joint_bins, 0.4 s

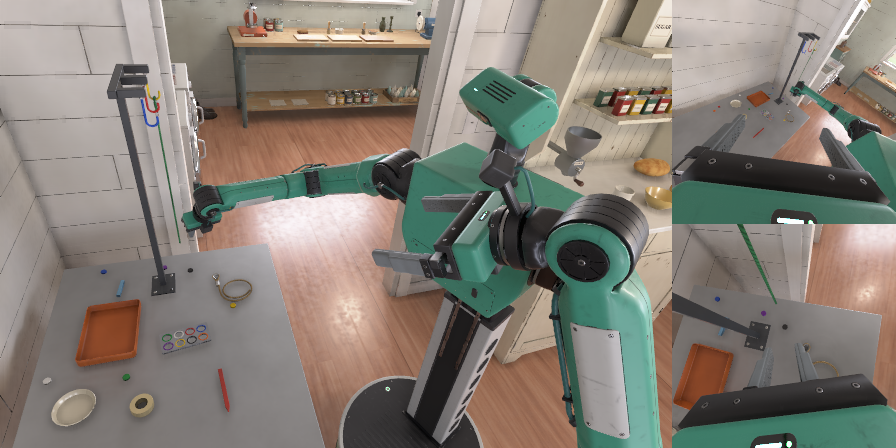R joints -9 59 17 95 -150 93 85, 429 -751 1026, 2 -51 -86, -100 3 -4, 32. L joints 84 29 -24 105 -72 89 10, 491 89 1585, 10 -89 -45, -97 -19 17, 110. Torso joints 810. Base. Camera 861 328 1898, -57 -57 -59, -75 66 8

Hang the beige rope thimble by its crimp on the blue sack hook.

141 131 69 107 142 114 194 74 128 128 128 129 128 128 128 255 129 128 128 128
